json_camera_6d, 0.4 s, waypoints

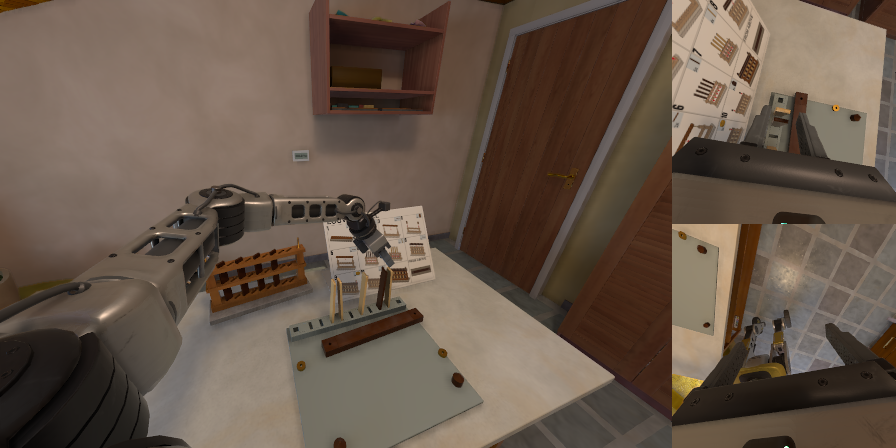R 347 161 61, 0 91 42, 78 27 -57, 110. L 145 99 655, 54 67 51, 32 40 -86, 36. Base. Head 39 25. Camera 583, 0 -91 -42
{"right": {"position": [0.347, 0.161, 0.061], "rotation": [0.629, -0.328, 0.705, 0.777, 0.266, -0.570], "gripper": 0.110}, "left": {"position": [0.145, 0.099, 0.655], "rotation": [0.777, -0.629, -0.002, 0.323, 0.401, -0.857], "gripper": 0.036}, "base": [0.000, 0.000, 0.000], "head": [0.681, 0.435]}

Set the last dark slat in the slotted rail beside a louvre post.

{"right": {"position": [0.347, 0.161, 0.061], "rotation": [0.629, -0.328, 0.705, 0.777, 0.266, -0.570], "gripper": 0.110}, "left": {"position": [0.144, 0.134, 0.670], "rotation": [0.778, -0.629, -0.011, 0.323, 0.414, -0.851], "gripper": 0.036}, "base": [0.000, 0.000, 0.000], "head": [0.680, 0.435]}
